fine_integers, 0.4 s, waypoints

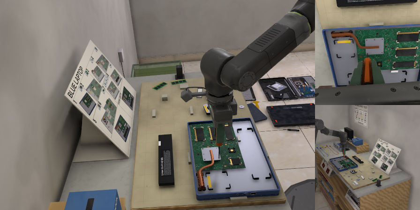R 436 449 131, 0 -1 -100, 48 -88 0, 17. Base. Camera 226 1138 724, 42 -72 -55, -89 -44 -10
43554,44929,13117,30404,7719,-95,1674,0,0,0

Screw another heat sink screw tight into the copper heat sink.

43605,44944,13320,30408,7716,-71,15,-8,12,-1
